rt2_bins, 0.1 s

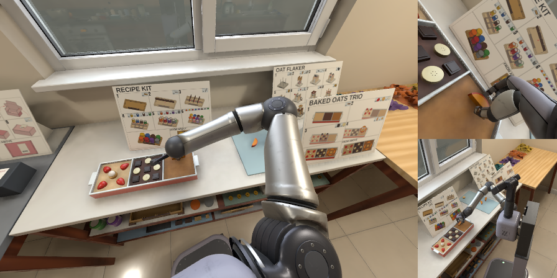R 497 -62 52, 0 0 -100, 99 -16 0, 14, tips 13 21 105, 13 57 106, 5 37 60, -8 34 54. Base. Head -26 49. Camera 121 -35 568, 59 -28 -76, -43 -90 0

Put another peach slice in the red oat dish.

0 128 126 135 128 128 128 212 128 128 128 128 128 128 128 128 128 128 128 128 128 128 128 128 128
